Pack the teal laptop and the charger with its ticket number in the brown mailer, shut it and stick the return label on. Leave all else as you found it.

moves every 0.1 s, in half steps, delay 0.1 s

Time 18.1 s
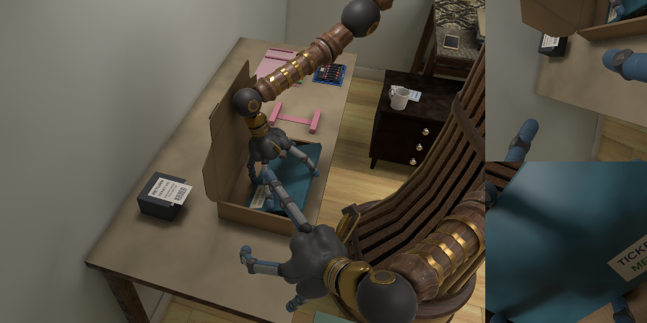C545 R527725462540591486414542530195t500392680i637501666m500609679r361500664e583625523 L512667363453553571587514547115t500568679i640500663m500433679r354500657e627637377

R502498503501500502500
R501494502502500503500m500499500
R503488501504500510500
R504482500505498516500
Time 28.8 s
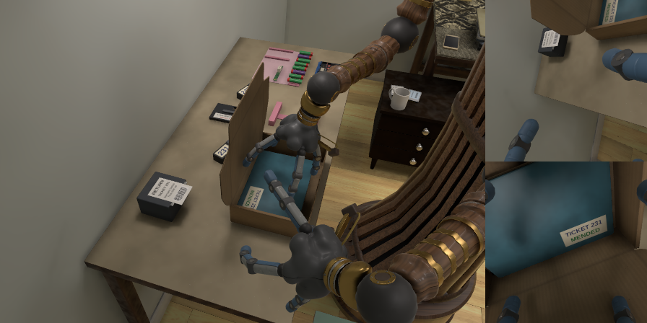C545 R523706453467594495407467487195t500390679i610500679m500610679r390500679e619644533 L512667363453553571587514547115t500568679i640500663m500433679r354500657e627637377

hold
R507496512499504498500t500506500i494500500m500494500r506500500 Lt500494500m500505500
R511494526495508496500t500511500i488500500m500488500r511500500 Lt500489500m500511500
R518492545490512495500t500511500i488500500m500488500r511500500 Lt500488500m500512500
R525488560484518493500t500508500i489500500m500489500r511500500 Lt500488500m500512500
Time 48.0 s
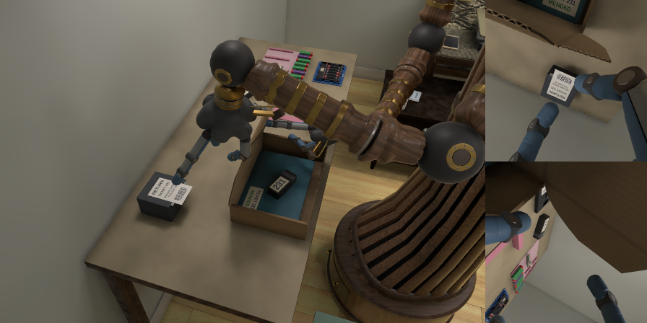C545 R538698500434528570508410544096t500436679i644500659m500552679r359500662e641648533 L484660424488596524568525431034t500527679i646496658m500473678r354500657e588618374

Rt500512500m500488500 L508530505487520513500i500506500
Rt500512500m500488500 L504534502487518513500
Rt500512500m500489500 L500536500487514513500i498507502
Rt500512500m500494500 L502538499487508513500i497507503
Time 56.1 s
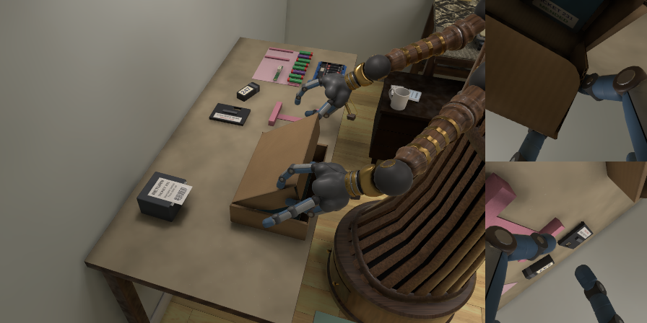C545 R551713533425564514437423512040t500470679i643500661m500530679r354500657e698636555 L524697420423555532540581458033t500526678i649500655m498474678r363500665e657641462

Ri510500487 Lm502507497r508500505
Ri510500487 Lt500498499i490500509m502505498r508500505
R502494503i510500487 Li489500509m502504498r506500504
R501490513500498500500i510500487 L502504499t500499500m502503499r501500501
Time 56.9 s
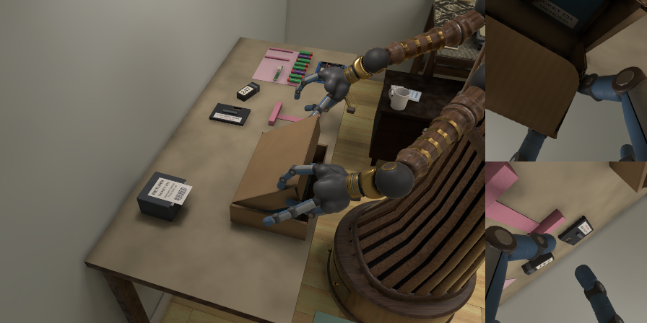C545 R551709539425565512436424511040t500470679i651500652m500530679r354500657e699635559 L525698419422553533539582458034t500526678i647501656m498473679r371500671e657641462

R475442508499494494500i494500506 L506512499500494507500t500501500m502502499r493500495
R471448483500496496500 L506512499499492505500t500499500m501503499
R476466456501498497500i500499500 L509512499495490503500t500496499m501508497r501500500
R482486436501500497500i503500498 L511512498492488502500r507500505
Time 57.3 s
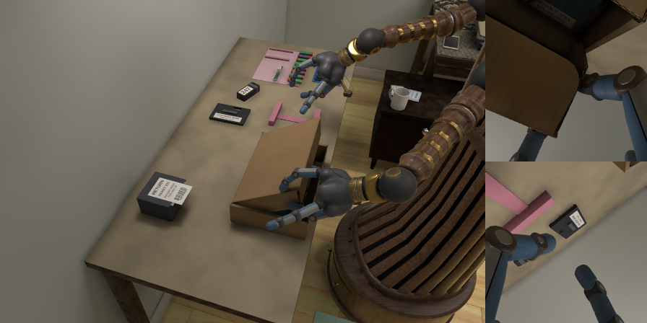C545 R545697541427568508433426508040t500470679i645500659m500530679r354500657e695636566 L526700419419550532536584459035t500527678i648500656m499472679r364500665e657640464

R490506426501500497500i503500497 L509510499489486502500m501507497
R500522427501500497500i501500499 L510510501488484500500t500499500i493500506m501505498r506500504
R509536434501500497500 L510512501489482497500m501503499r502500501
R512542443502500496500e479510489 L510514501488482496500t500501500m501501499r498500498
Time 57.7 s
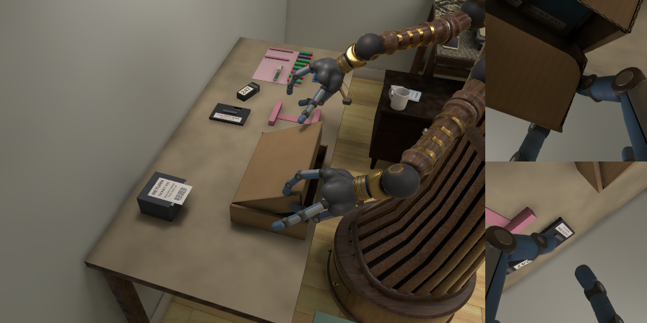C545 R543698526428569508431428508040t500470679i647500657m500530679r354500657e689640560 L528703418418552524539581456031t500525678i649501655m499474679r370500670e659638469

R513540457506500494500 L510516501488484496500r494500496
R515534467507500493500 L507518500490486495500r493500495
R516528476511500491500 L508512498493490493500i494499506m501500500r493500496
R516522483514498489500 L510500494495492491500t500499500i498498502m500498501r489500492
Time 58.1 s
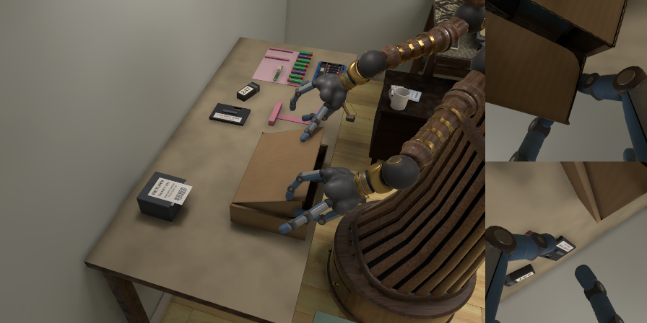C545 R545706517431571511429430506040t500470679i646503658m500530679r354500657e685642557 L531706417420558514546575452033t500528679i648502655m500475678r366500667e660635474

R513518490515498491500 L512484488500492493500t500499500i498496502r490500492e489488523
R510514494515500491500i502495498 L510468482506492491500m500498501
R509514495515500491500i502494498 L505456478511492491500i496495503
R507516493516498492500i503494498 L500450474514492492500i496494503
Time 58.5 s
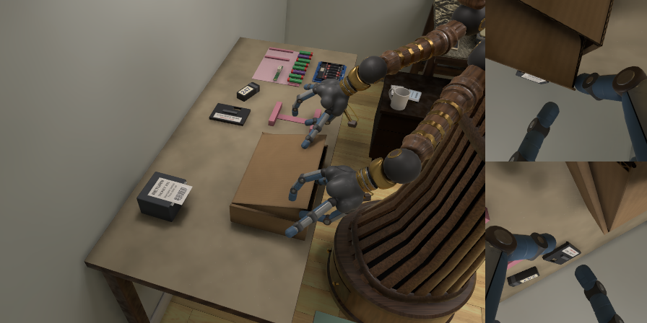C545 R547709515435575516425434502040t500470679i644505659m500530679r354500657e682643556 L533704415423563511552571452034t500527679i647504657m500474679r355500659e659633477

R507520493516498492500i503493497 L493452474515492491500i496493504e471506494
R504516495513498494500i502493498 L490458476513492490500i502499498
R505514497511500495500i503494497 L487462480511494491500i503501497
R506512499510500496500 L484464482509496492500i505502496
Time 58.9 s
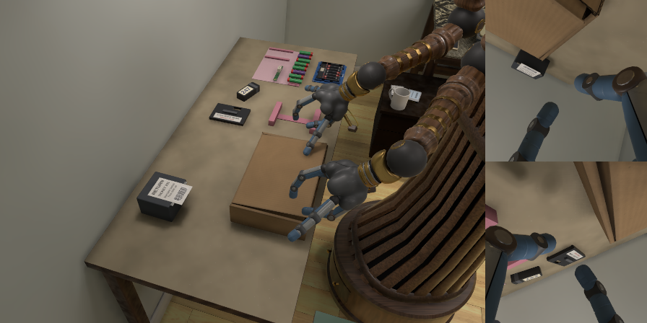C545 R548713514439576521422438497040t500470679i645500659m500530679r354500657e679644554 L532694410428568513559571461034t500527679i640498663m500473679r354500657e654635475

R504510500i505497495 L483468484509496492500i505501496
R503510498505498497500 L485474488509498495500i505501496
R502508499i503499497 L489480490505498497500i505500496
R502506499 L493486493503500498500e487506489
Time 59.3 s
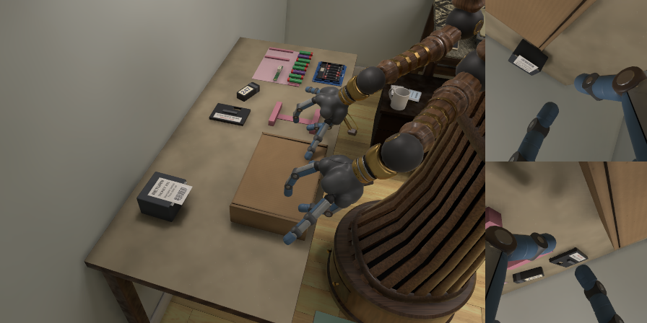C545 R549715514440576524421439496040t500470679i649498655m500530679r354500657e677645553 L529688406431571516564570468034t500527679i643500660m500473679r354500657e650638469

R502506499504500500500i502498498 L496492498502500499500
Ri500498499 Li503500497
hold
Ri497498502
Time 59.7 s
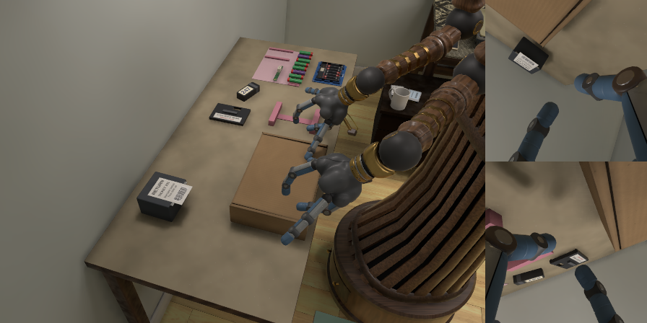C545 R549716514440577524420439496040t500470679i649499655m500530679r354500657e677645553 L527686406432572517565569469034t500527679i644500659m500473679r354500657e648639468

R502502499i498498501
Ri497498501
Ri497497502 L502500499
Ri497497502 L502500496
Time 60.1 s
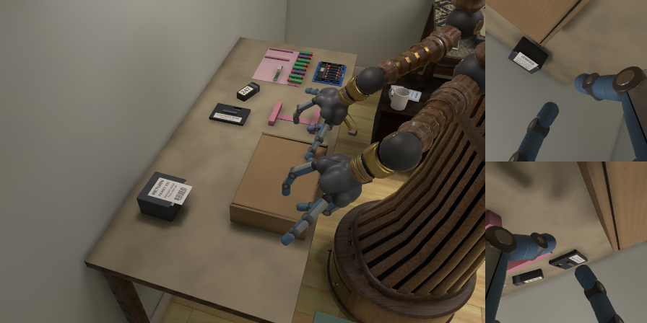C545 R549716513440577523421439496040t500470679i647500656m500530679r354500657e677645553 L527686405432571517565569469034t500527679i644500660m500473679r354500657e648639468

Ri497497503
hold
Ri496497504
Ri494497506
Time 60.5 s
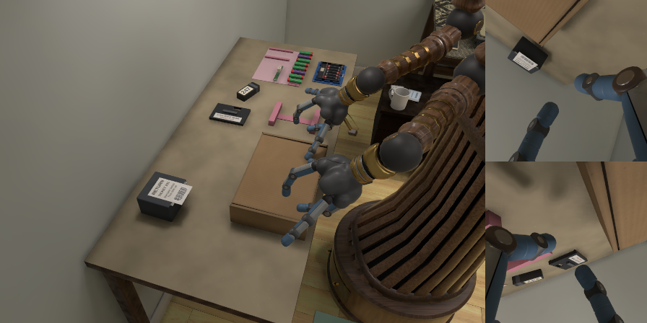C545 R549716514440577523420439496040t500470679i647500656m500530679r354500657e677645553 L527686405432571517565569469034t500527679i644500660m500473679r354500657e648639468

R501500502i496497503 L497500502t500499499i502500498m500502499
R501494502i496497504 L485500507t500494498i501500499m500508497r503500502
R501484502 L471500513502500499500t500499500i502500498m500502500r500500501
R502468503i496498504 L450500526t500495497i501500499m500508496r503500503
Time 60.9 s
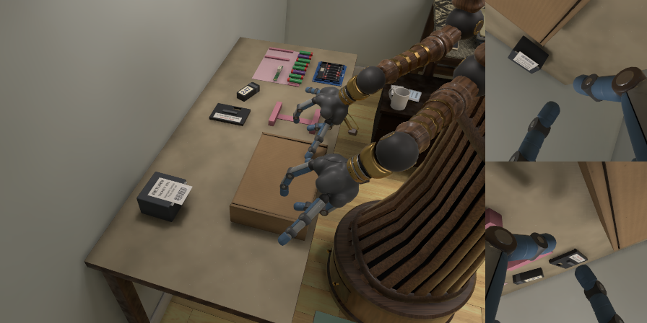C545 R549715514441577524420440496040t500470679i646499657m500530679r354500657e677645553 L525686406432571517565569469027t500524678i643500660m500477677r356500659e648639467

R508456509503500501500i498501501 L433504536503500498500t500501501i503500497m500499501r498500499e477512467
R514448519498502501500i501502499 L416510542503500498500i505500496m500497501e468514456
R523446530494502501500i503502498 L409516544503500498500e466518444
R530448541490502504500 L412524544503502498500i504500497e465518435
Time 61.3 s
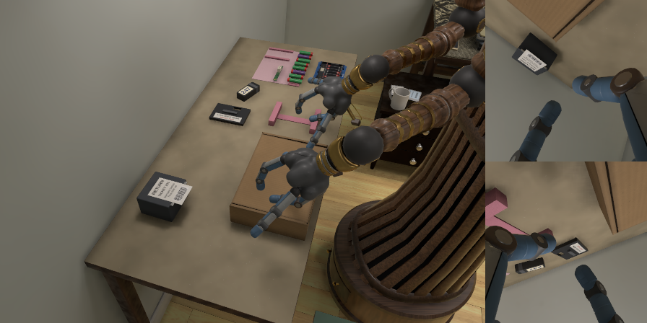C545 R551705517441577524420440496040t500470679i644499659m500530679r354500657e680644554 L508688414434573519567568471028t500524678i644500659m500477678r354500658e643642459

R532456544490504504500i501501499 L424528540m500499501
R522472529493502504500 L455518525503500501500
R512488512 L483506510
R506496506 L493502504
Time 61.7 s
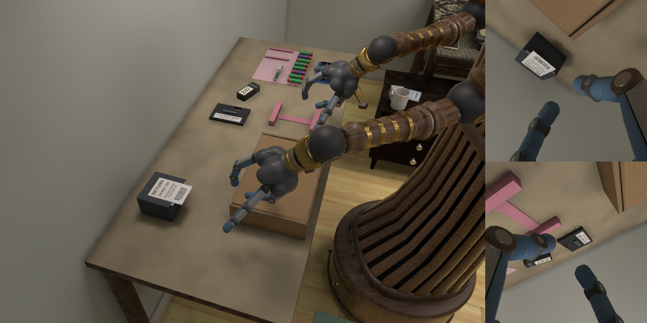C545 R556697524439577520422438501040t500470679i646500658m500530679r354500657e690640559 L495693421435574520568568472030t500524679i646500658m500475679r354500658e637645446

R504496507500502500500 L493504504
R506494506 L493502504500500500500
R505494504498500501500 L495502503
R505496504498500501500 L495502503
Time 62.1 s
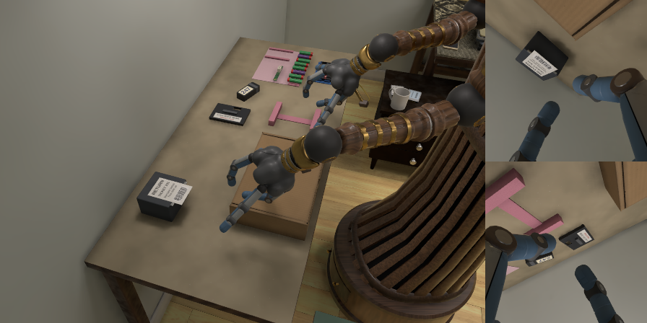C545 R557697525439577520422438502040t500470679i646500657m500530679r354500657e691639559 L493694422435573520568568472030t500524679i645500658m500475679r354500658e636646444

R506496506 L495502503
R506494506 L493502504
R506494506498500501500 L495502503
R505494504 L495502503
